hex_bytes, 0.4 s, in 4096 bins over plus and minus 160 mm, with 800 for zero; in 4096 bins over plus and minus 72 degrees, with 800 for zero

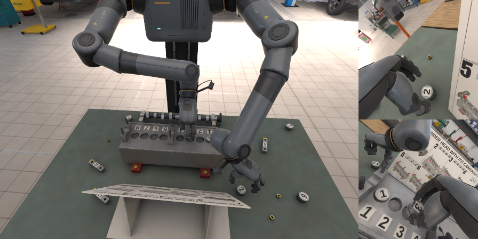R 38 537 493, 0 100 -1, -10 -1 -100, 28, tips 17 24 123, 25 68 124, 6 68 124, -14 43 56. L 230 645 316, 1 100 0, -93 1 36, 60, tips 17 -8 123, 27 -85 125, 6 -85 125, -13 -40 66. Base. Camera 704, -1 69 72, 100 2 0

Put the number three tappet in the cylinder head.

80180582C7F77FC7FADF68008008008008008008008008008008008008008008008008008005FF800800800800800800800800800800800800800800800
